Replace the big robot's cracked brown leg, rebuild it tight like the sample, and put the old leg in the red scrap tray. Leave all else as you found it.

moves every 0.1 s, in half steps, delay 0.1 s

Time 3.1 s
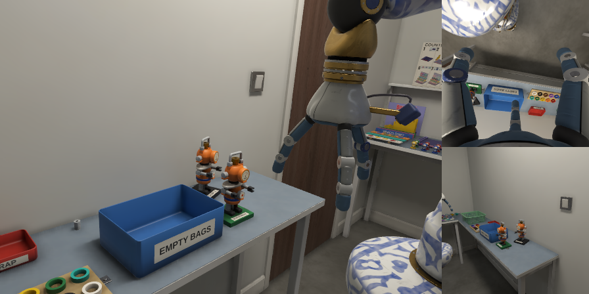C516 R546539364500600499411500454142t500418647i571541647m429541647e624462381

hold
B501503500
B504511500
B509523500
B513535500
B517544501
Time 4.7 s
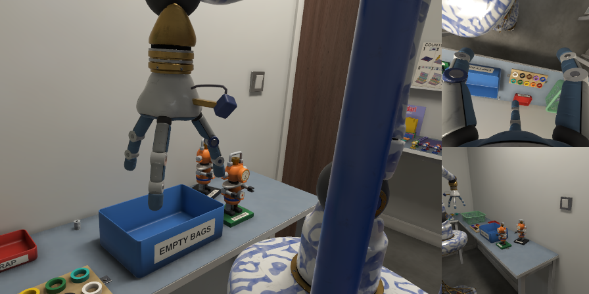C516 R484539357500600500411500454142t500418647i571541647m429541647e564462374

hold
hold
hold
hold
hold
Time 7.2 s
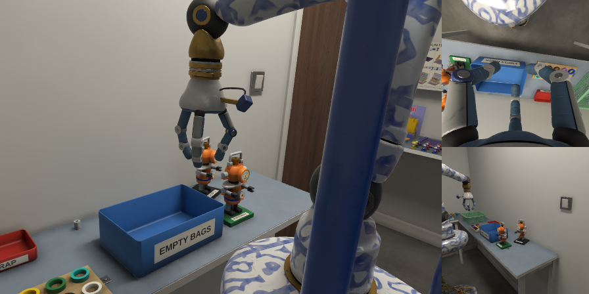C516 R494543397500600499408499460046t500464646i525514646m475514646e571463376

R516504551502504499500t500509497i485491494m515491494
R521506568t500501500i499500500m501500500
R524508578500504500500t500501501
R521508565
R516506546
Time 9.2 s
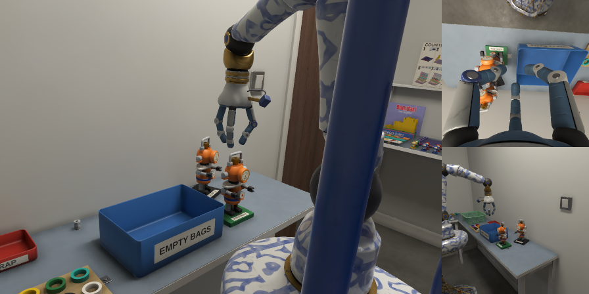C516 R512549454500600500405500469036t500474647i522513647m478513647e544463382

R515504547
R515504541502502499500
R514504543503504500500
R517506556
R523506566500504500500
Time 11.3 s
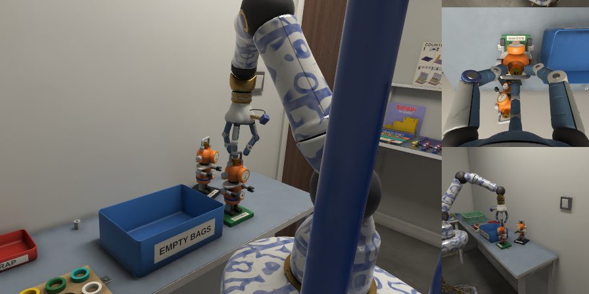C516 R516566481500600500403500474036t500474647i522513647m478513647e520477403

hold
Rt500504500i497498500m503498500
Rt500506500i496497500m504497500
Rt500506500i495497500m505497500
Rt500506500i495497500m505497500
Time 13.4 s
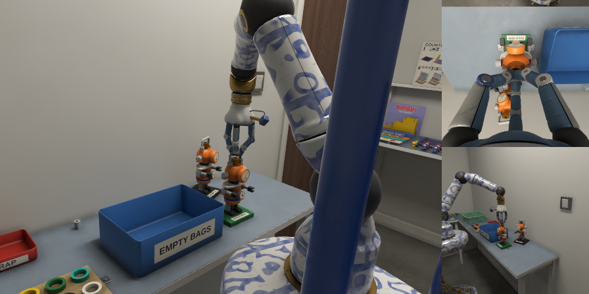C516 R516566481500600500403500474001t500493646i505501643m489508647e520477403

R500482500
R502480499
R500480500t500527479i469486472m534475467
R500480500t500523484i474489479m528477475
R500486500i473489479
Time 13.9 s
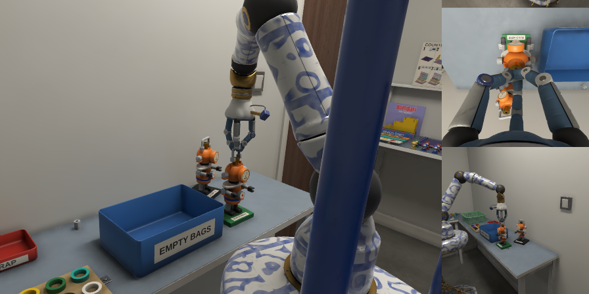C516 R516562480500600500403500474001t500493646i506499643m493510646e522476402

hold
hold
hold
R500496513t500519488i478492485m523480481
R499492527t500516491i483495490m518482486
R499494547t500513493i486497492m515484489
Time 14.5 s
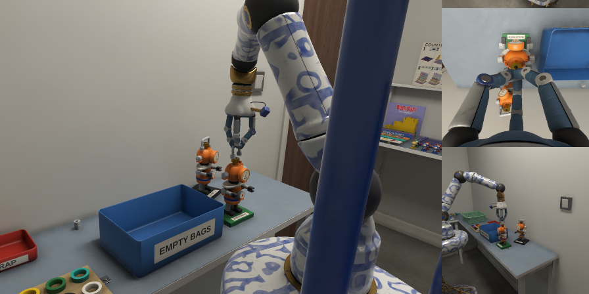C516 R516560481500600500403500474002t500492646i506499643m492509646e522476403

R503504564t500511494i488498494m513486491
R515528573t500510494i490499495m512488491
R526554574m513488491e491556572
R535570569t500511494i489498495m514488491
R537578565i489498494m515488490
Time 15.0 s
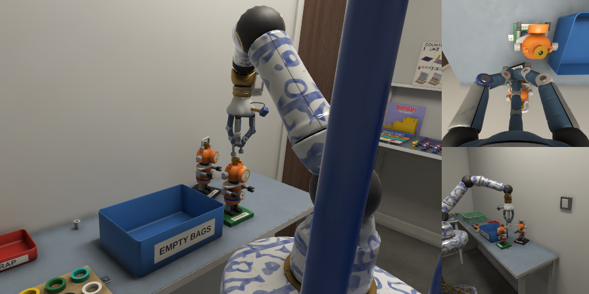C516 R519565497500600499403500474003t500491647i507500644m490508647e519486418

R539582561i490498495m514488491
R541584560t500510495m513489491
R542586559i490499496
R541586557i491499496m512489492
R538586554502500499500e521576555
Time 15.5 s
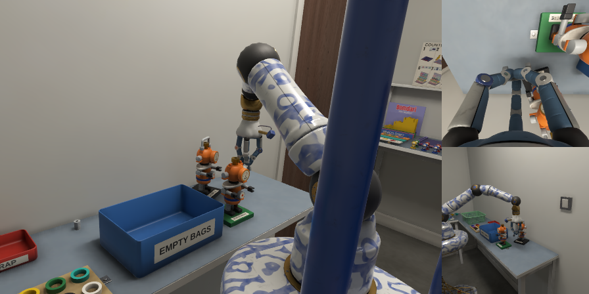C516 R528586514500600499403499474004t500491647i507500644m490509647e523502435

R533584550e520578548
R523576535
R515562521t500509495
R508544509m511489492
R503530503t500508496i492500497m509489494
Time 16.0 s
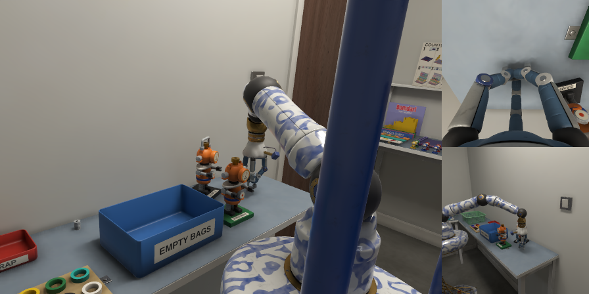C516 R536606524500600499403500474004t500491647i507500644m490508647e528520447

R500518500t500507497i494501498m508490495
R500510500t500505497i496501498m506493496
R500506500t500502499i499500499m503498498
Rt500499500i501500500m500501500
Rt500499500m499501500
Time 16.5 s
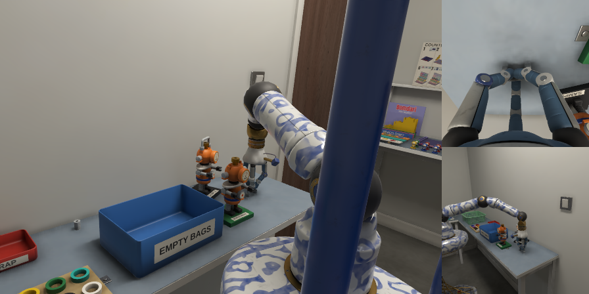C516 R536611525500600500403500474005t500490647i507500644m489508648e529522448

Rt500498500i502501501m499501500
Rt500498499i502502500m498501499
Rt500494499i505504500m496502499
Rt500489500i511509501m491503499
Rt500487500i512510502m491504499
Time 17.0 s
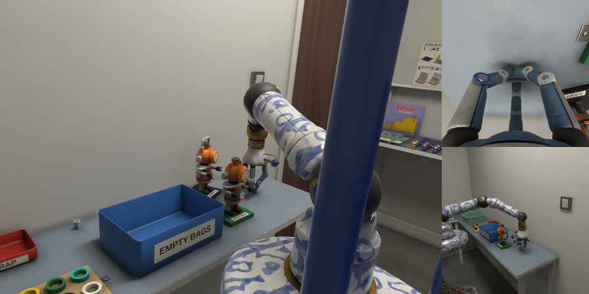C516 R536612525500600500403500474011t500487646i510502644m486510647e529523448

Rt500491500i510509502m493502500
hold
Rm499500500
hold
hold
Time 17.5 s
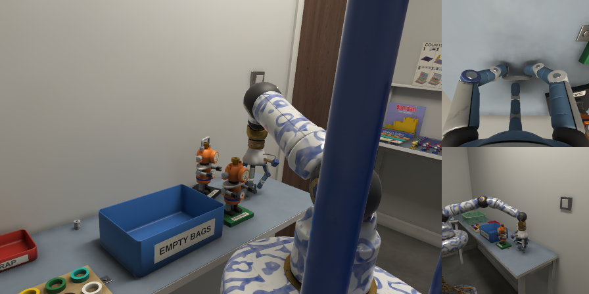C516 R536612525500600500403500474036t500474646i522513646m478513647e529523448

R500486500
R499470498500504500500
R498456494500524500500
R495450491500546500500
R493448485500570500500
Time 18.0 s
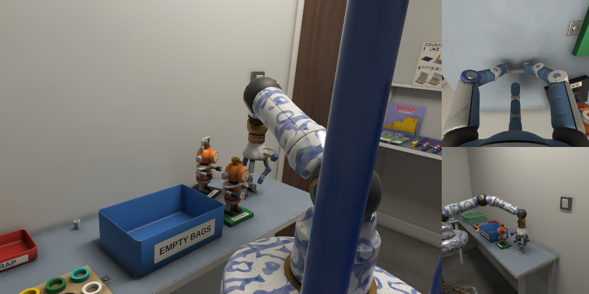C516 R536605524500600500401500485036t500474646i523513646m478513646e528520447

R491452479501586502500e471472477
R488454476501594502500
R484456474500594500500
R486456473500594500500
R485458471500596500500
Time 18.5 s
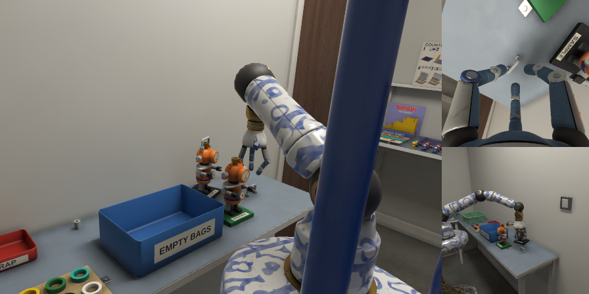C516 R533593518500600500420499559036t500474646i523513646m478513646e522512440

R486458470500596500500e466482471
R486458470500594500500
R483458470500594500500
R485458469500596500500
R485458469500596500500e471486470
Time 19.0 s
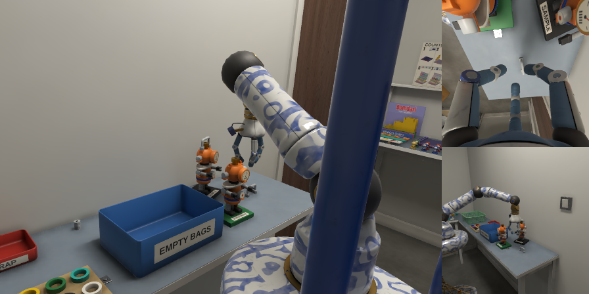C516 R529582510500600501493499600036t500474646i523513646m478513646e514505432

R484460467500594500500e469490468
R485462466500594500500e471490467
R487462464500596500500e472490466
R484462464501596502500e472490466
R483464463501594502500e472494466
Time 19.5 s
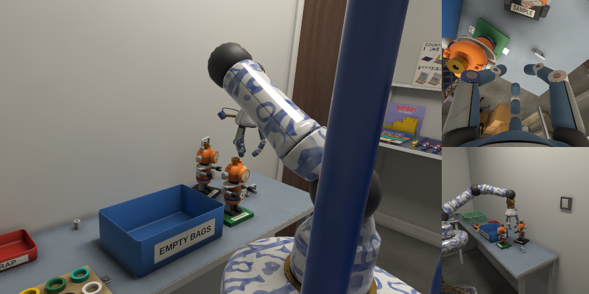C516 R525571501500600501571500570036t500474646i523513646m478513646e506502423

R483466463498594501500e472496466
R484470464498596501500e472500469
R484472464500596500500e472502469
R483476463500594500500e471506467
R483482463500594500500e471510470
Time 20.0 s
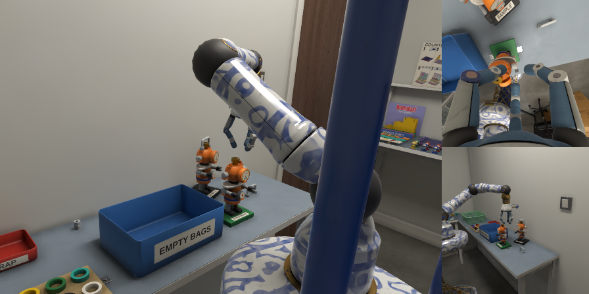C516 R521563492500600501600500492036t500474646i523513646m478513646e499501414

R484492464500594500500e469516471
R482500465500594500500e470520473
R485506469498590501500e471524477
R488508476498572501500
R493506485500548500500
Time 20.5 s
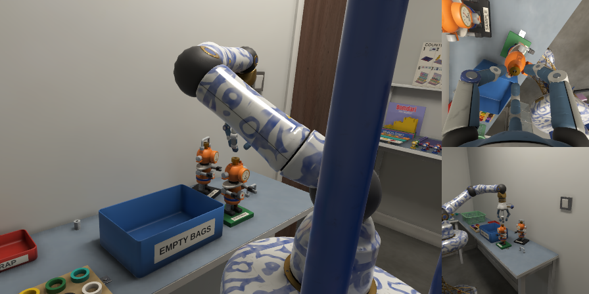C516 R516562483500600500561500421036t500474646i523513646m478513646e491505406

R497504493500524500500
hold
R500500500
hold
R500500500
R500508500
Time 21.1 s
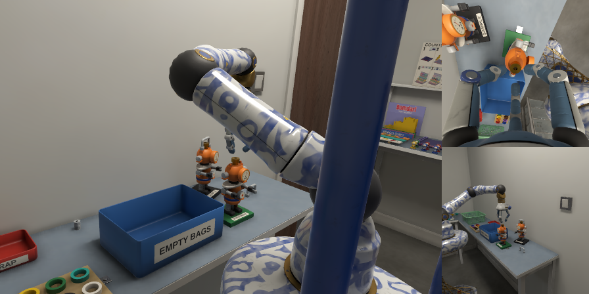C516 R516563481500600500548500412036t500474646i523513646m478513646e489507404

R500516500
R499524498
R499530498t500502500i498499500m502499500
R499526498i498499499m502498499
R500518500t500507497i490495496m509494496
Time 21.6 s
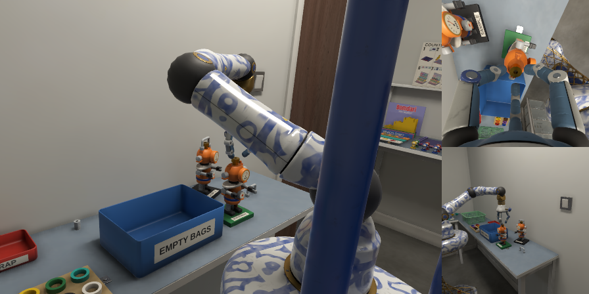C516 R515568481500600500548500413035t500474646i522513646m478513646e488508404

Rt500503500i497499500m503498500
Rt500504498i495497498m506497498
Rt500509497i489493495m511494495
Rt500509496i488493494m512493494
Rt500508496i487493493m512493493
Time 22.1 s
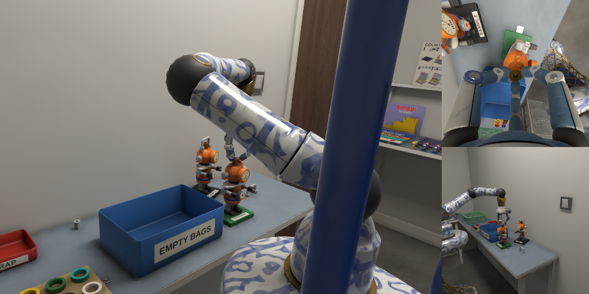C516 R515570481500600500548500413020t500482644i516509644m485509644e488509404

Rt500501499i494497497m505497497
Ri494497497m506497497
Rt500501500i493496496m507496496
Rt500502500i492496496m508496496
Ri491495495m509495495
Rt500503499i490495495m510494495
Rt500504499i489494494m511494494
R500504503500488500500t500505498i488493493m512493493
R500504503500464500500t500505497i487493492m513493492e503496500
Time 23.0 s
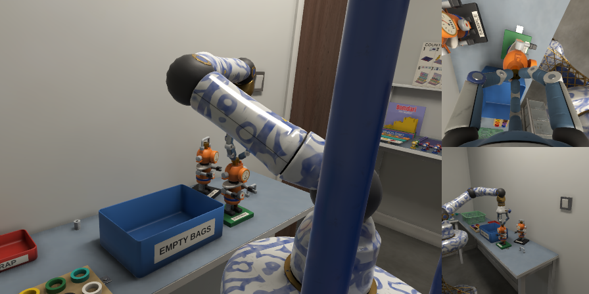C516 R515570481500600500549500413013t500487642i513507643m487507643e488509404

R498504501500446500500t500506497i486492492
R498504501499440498500m514492492
R498504501499438498500e507486499
R498504501500438500500
R498504501500438500500m514493491
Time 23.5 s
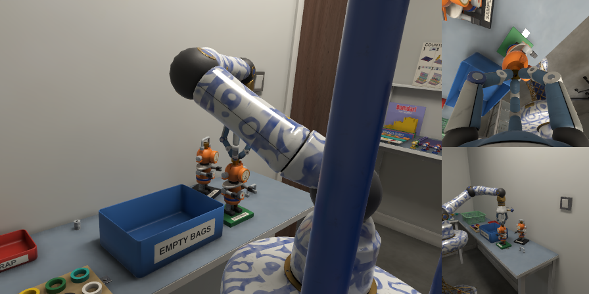C516 R516570481500600500584500446012t500487642i512508643m487507643e489506404

R498504501500438500500
R498504501500440500500e510486500
R498504501499440498500
R498504501499438498500
R498504501498438501500
